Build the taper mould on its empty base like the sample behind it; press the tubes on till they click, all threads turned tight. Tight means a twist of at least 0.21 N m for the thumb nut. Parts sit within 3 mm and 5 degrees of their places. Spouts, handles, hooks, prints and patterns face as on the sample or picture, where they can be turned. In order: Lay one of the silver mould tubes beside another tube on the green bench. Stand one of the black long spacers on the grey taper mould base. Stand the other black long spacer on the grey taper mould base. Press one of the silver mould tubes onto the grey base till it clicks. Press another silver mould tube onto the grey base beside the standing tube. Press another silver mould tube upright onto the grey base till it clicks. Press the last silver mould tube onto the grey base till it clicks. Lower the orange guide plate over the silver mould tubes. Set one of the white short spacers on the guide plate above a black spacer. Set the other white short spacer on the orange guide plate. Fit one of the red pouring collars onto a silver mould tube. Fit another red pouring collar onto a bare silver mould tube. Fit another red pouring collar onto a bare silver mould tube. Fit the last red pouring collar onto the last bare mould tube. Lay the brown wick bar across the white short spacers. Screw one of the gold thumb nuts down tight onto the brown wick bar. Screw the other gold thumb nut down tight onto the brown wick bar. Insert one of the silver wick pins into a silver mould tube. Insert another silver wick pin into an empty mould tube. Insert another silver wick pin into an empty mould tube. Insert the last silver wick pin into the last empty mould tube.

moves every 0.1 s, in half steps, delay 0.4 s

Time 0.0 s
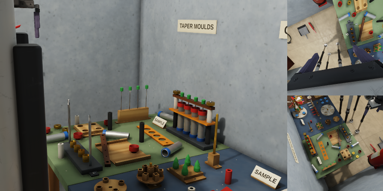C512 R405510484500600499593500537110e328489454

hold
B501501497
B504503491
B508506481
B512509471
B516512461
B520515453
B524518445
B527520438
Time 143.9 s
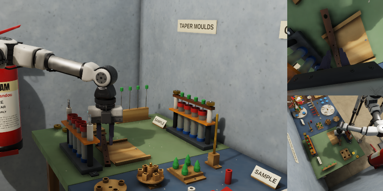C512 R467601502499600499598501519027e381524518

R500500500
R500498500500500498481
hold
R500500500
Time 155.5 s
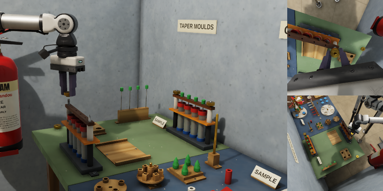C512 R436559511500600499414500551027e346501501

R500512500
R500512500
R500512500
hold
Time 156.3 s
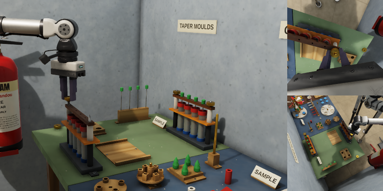C512 R436563511500600499414500551027e346503502

R500512500
hold
hold
R500502500500542500500
R500502500500586500500
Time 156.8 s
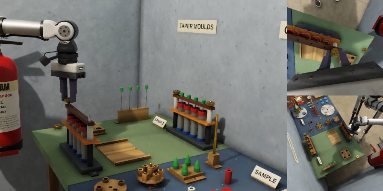C512 R436565511500600499414500551027e346503502

R500502500500610500500
R500502500500612500500
R500502500500612500500
R500502500500612500500
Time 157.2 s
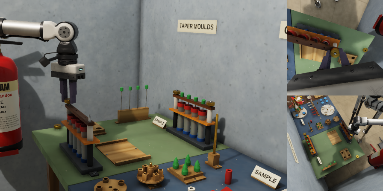C512 R436565511500600499424500565027e346506503

R500502502502614500500
R500502502502614500500
R500502502502612500500
R500502502502612500500
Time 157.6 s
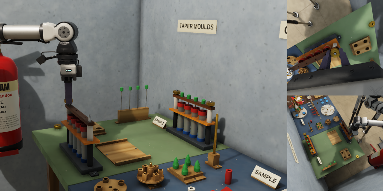C512 R436565511500600499492501600027e346513505

R500502500502612500500e498502500
R500502502502612500500
R500502502502612500500
R500502502502612500500e502502500
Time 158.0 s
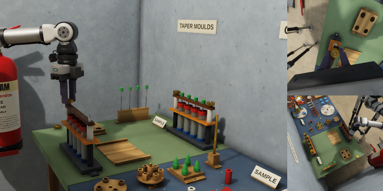C512 R436565510500600499565500576027e347519507

R500502500502612500500e497484496
R500502502502612500500
R500502502502612500500
R500502502500612500500e500500500
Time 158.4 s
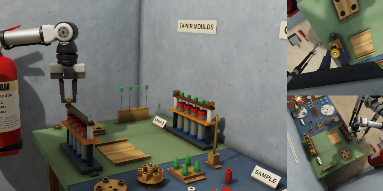C512 R436565510500600499600500508027e347520507

R500502500500612500500e498490498
R500502502502606500511
R500502502502572500500
R500502502502528500500
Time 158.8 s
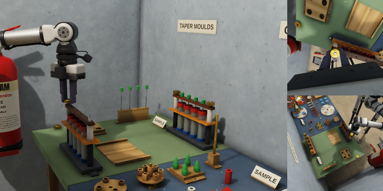C512 R436565510500600499576499436027e347520507

R500502500500464500500
R500500500500414500500
R500498500500388500500
R500498500500382500500
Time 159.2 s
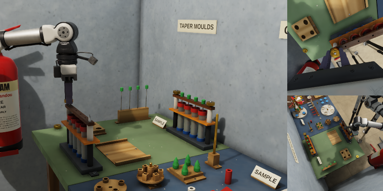C512 R436565511500600499526499403035e347521507

R500500500500382498500
R500500500500382500500
R500500500498382500500
R502500500498382498500
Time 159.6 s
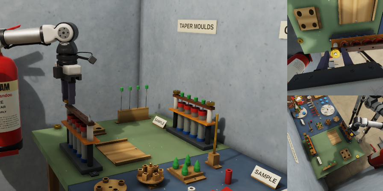C512 R436566511500600499574500433038e346515506

R500500500500382498500e502458486
R500500498500382500500
R500500498500382500500
R500500500500382500500e500494498
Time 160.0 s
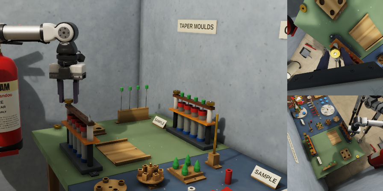C512 R436566511500600499599500510038e346508504

R500500500500382498500
R500500500500382498500e498510502
R498500500500382500500e500498500
R500500500498382500500e500494498
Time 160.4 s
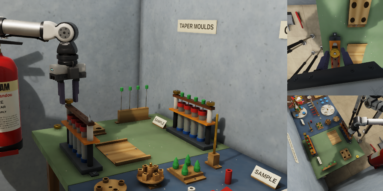C512 R436566511500600500560500580038e346501502

R500500502500382500500e500498500
R500500500500382498500
R502500500500382498500e500506502
R500500500500382500500e500498500
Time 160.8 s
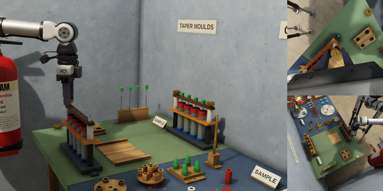C512 R436566511500600500482500598038e346501501

R500500500500382500500e501508504
R500500500500382500500e500500500
R500500498500382500500e500498500
R500500500500382500500e500502502
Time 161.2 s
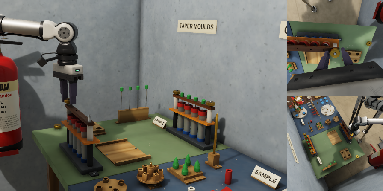C512 R436566511500600500415501553038e346501501

R500500500500382500500
R500500500500382498500e498504500
R500500500500380498500e498500498
R500500500500388500480
